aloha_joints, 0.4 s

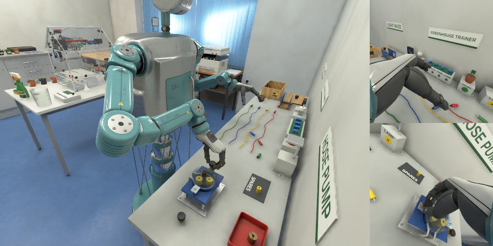R joints 62 47 -88 131 23 -89 93, 395 -162 111, 0 1 -100, 99 -12 0, 19, tips 15 30 124, 24 64 126, 6 64 125. L joints -24 23 20 144 13 -56 79, 395 343 203, 66 -40 -63, -59 -80 -11, 96, tips 15 12 123, 21 -106 124, 4 -106 125. Torso joints 389. Base. Camera 572 -658 575, -46 74 -49, 83 55 4
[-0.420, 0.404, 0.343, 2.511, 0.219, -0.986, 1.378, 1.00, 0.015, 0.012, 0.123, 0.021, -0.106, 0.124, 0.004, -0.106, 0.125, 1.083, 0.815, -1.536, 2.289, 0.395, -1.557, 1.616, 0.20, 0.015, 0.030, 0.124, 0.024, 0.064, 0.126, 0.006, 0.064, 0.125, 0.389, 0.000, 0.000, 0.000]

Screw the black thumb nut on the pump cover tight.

[-0.420, 0.404, 0.343, 2.511, 0.220, -0.985, 1.378, 1.00, 0.015, 0.012, 0.123, 0.021, -0.106, 0.124, 0.004, -0.106, 0.125, 1.012, 0.622, -1.448, 2.194, 0.415, -1.951, 1.961, 0.23, 0.015, 0.028, 0.124, 0.024, 0.066, 0.126, 0.006, 0.066, 0.125, 0.389, 0.000, 0.000, 0.000]
